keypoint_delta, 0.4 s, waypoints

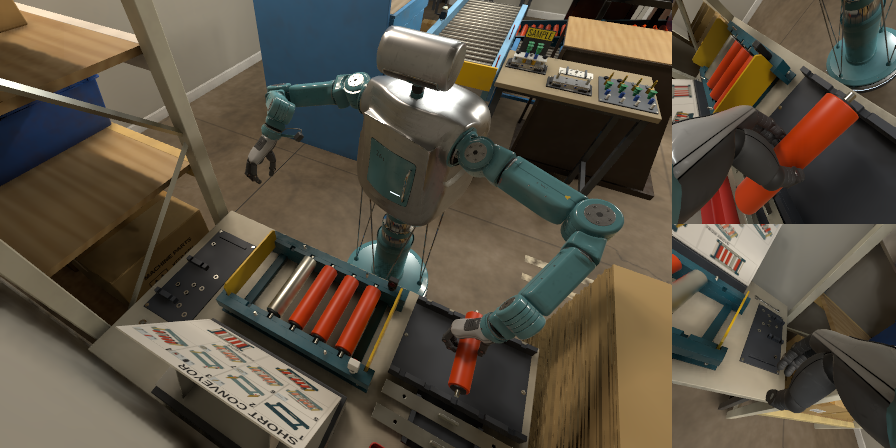R -229 707 814, 0 100 1, -77 1 -64, 34, tips 15 23 124, 21 71 125, 4 72 125. L 351 834 297, 24 94 -24, 84 -33 -44, 43, tips 16 -18 124, 20 -76 125, 4 -76 125. Base. Camera 941, 1 76 65, 100 -1 0

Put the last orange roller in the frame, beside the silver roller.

R500500501503500502497500496t500499500m500500500 L417462537478512510501498498t504459485i500529491m501517495 B500500500
